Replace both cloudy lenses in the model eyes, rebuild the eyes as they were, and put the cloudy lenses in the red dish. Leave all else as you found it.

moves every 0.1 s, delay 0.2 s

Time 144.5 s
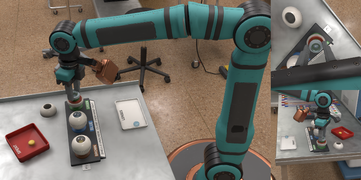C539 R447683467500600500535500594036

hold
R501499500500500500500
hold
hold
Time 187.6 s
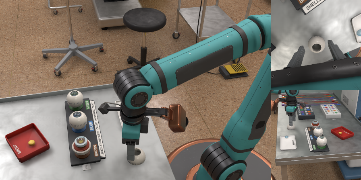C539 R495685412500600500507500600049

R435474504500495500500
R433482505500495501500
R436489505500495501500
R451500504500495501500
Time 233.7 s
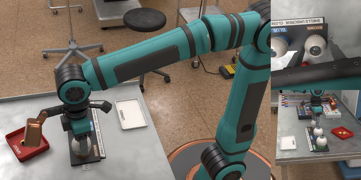C539 R460686413500600500548500412066

R501498500500468500500
R501499500500482500482
hold
hold
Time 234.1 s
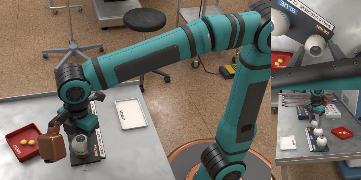C539 R460686413500600500587500450066

R501499500
R501499500500505500500
R501499500500521500500
R501499500500541500500
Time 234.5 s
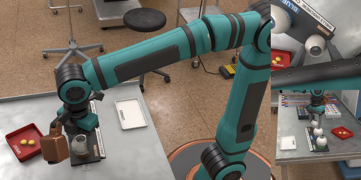C539 R460686413500600500588500453057

R501499500500556500500
R501499500500564500500
R501499500500566500500
R501499500500568500500
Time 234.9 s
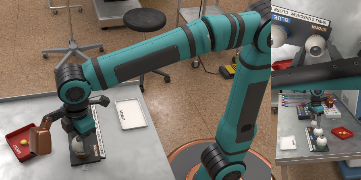C539 R460686414500600500549500413057

R501499500500568500500
R501499500500568500500
R501499500500568500500
R501499500500568500500
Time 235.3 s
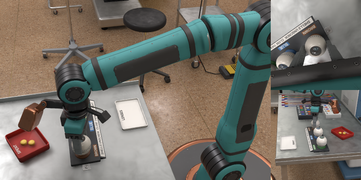C539 R460686414500600500471500404057

R501499500500568500500
R501499500500567500500
R501499499500567500500
R501499499500568500500
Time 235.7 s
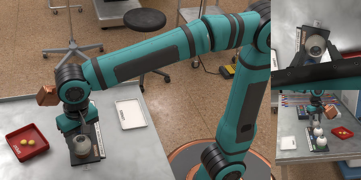C539 R460686414500600500411500455057

R501499499500568500500
R501499499500568500500
R501499500500567500500
R501499500500562500500
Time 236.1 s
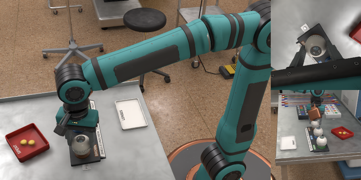C539 R460687414500600500403500523057

R501499500500553500500
R501499500500536500500
R501499500500519500500
hold
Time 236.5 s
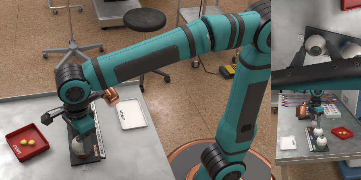C539 R460687414500600500441500581057

hold
hold
R501499500500500500510
R501499500500500500509
hold
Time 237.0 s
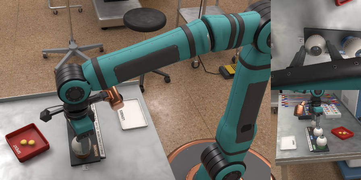C539 R460687414500600500450500586057

hold
hold
R501499500500486501500
R501499500500467501500
R501499500500449500500
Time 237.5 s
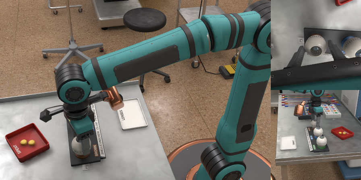C539 R460687414500600500450500586066

R501499500500438500500
R501499500500434500500
R501498500500432501500
R501498500500432501500
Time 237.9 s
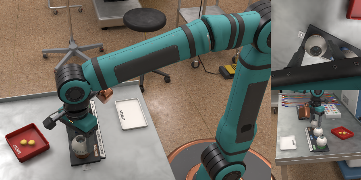C539 R460687413500600500415501553066

R501498500500432501500
R501499500500432501500
R501499500500432501500
R501499500500432501500
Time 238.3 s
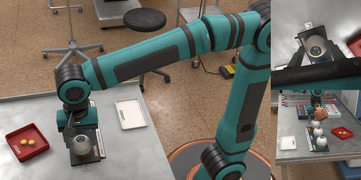C539 R460687413500600500406500465066

R501499500500432500500
R501499500500432500500
R501499500500432500500
R501499500500432500500
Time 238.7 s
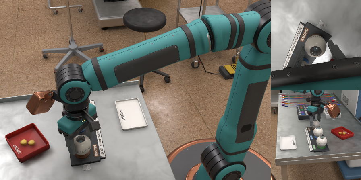C539 R460687413500600500451500413066

R501499500499437500500
R501499500499445500500
R501499501499459500500
R501498501500474500500
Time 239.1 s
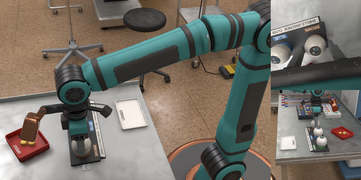C539 R460687413500600501529500404066

R501498501500487500482
R501499500
hold
hold
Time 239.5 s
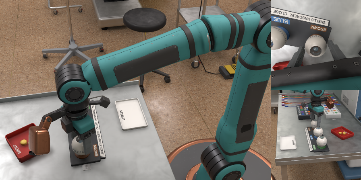C539 R460686414500600500563500423057

R501499500500510500500
R501499500500527500500
R501499500500546500500
R501499500500560501500
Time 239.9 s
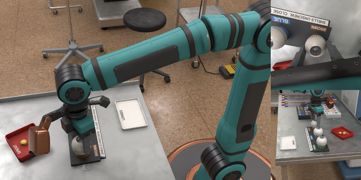C539 R460686414500600500559500420057

R501499500500566501500
R501499500500569501500
R501499500500570500500
R501499500500570500500
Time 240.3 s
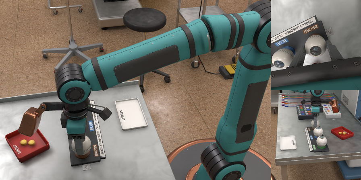C539 R460687414500600500495500400057

R501499500500570500500
R501499500500570500500
R501499500500570500500
R501499500500570500500
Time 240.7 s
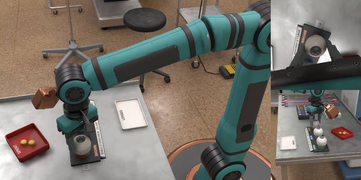C539 R460687414500600500423500437057

R501499500500570500500
R501499500500570500500
R501499500500566500500
R501499500500558500500
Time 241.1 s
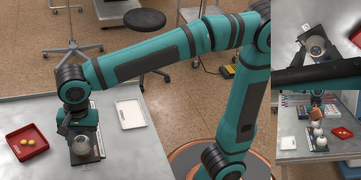C539 R460687414500600500403500525057

R501499500500548500500
R501499500500538500500
R501499500500529500500
R501499500500520500500
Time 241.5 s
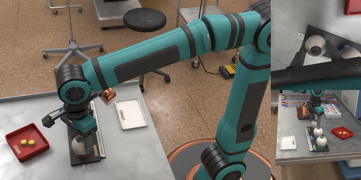C539 R460687414500600500431500573057

R501499500500513500500
hold
hold
hold
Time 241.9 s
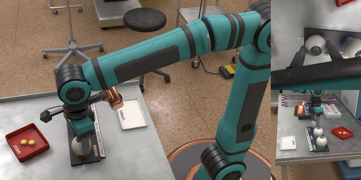C539 R460687414500600500448500586057

R501499500500501500514
hold
hold
hold
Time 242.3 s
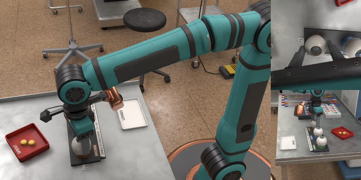C539 R460687414500600500449500586071

R501497500
R501488500
R502476500
R504460501
R508449502500500500539
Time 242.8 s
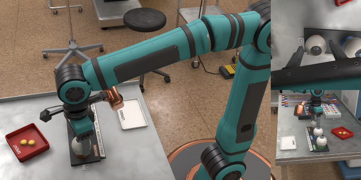C539 R460685413500600500450500586071

R519445505
R531448508
R542459511
R545471513
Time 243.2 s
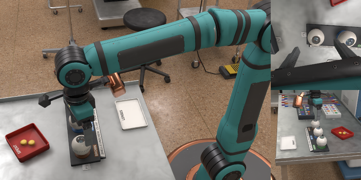C539 R463669414500600500450500587110

R533484509
R518492505
hold
hold
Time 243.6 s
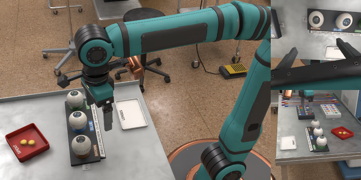C539 R476660418500600500450500587110

hold
hold
hold
hold
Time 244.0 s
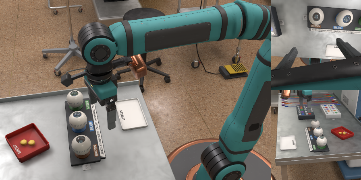C539 R477659418500600500450500586110

hold
hold
hold
hold
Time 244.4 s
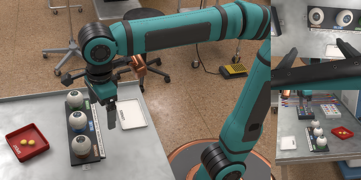C539 R477659418500600500450500586110

hold
hold
hold
hold
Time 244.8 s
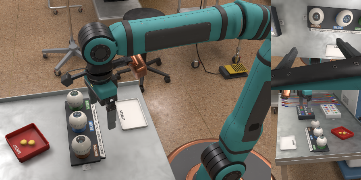C539 R477659418500600500450500586110

done
